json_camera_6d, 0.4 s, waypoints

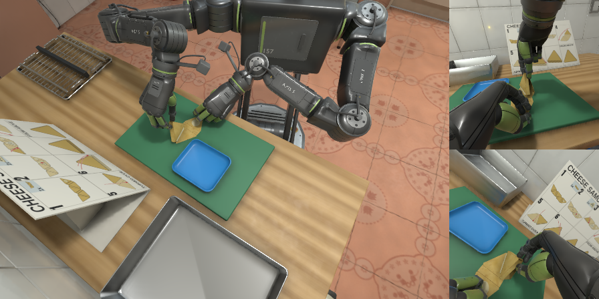R -158 -81 665, 4 45 89, -51 78 -37, 8, tips 15 35 125, 24 59 126, 6 57 125, -10 40 66, -22 39 60. L -79 -115 738, -59 31 75, 44 -65 62, 2, tips 15 -38 123, 24 -55 124, 6 -54 123, -10 -41 61, -22 -40 55. Base. Camera 632, -4 -45 -89
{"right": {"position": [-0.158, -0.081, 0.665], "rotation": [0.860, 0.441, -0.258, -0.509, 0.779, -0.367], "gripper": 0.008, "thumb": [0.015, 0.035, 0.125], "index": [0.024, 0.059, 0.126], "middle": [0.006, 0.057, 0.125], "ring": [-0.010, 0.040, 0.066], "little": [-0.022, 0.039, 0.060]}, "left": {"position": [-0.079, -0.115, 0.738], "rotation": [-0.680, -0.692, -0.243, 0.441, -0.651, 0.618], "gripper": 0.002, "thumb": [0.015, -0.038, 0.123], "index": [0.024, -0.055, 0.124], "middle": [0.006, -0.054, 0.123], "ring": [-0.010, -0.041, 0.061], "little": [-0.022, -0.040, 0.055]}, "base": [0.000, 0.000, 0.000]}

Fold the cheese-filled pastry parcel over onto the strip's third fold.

{"right": {"position": [-0.123, -0.072, 0.671], "rotation": [0.875, 0.416, -0.247, -0.482, 0.793, -0.372], "gripper": 0.000, "thumb": [0.016, 0.038, 0.124], "index": [0.023, 0.051, 0.123], "middle": [0.006, 0.056, 0.125], "ring": [-0.010, 0.040, 0.066], "little": [-0.021, 0.039, 0.060]}, "left": {"position": [-0.078, -0.114, 0.741], "rotation": [-0.684, -0.688, -0.242, 0.442, -0.654, 0.614], "gripper": 0.002, "thumb": [0.015, -0.038, 0.123], "index": [0.023, -0.055, 0.125], "middle": [0.006, -0.055, 0.124], "ring": [-0.011, -0.041, 0.061], "little": [-0.021, -0.040, 0.056]}, "base": [0.000, 0.000, 0.000]}
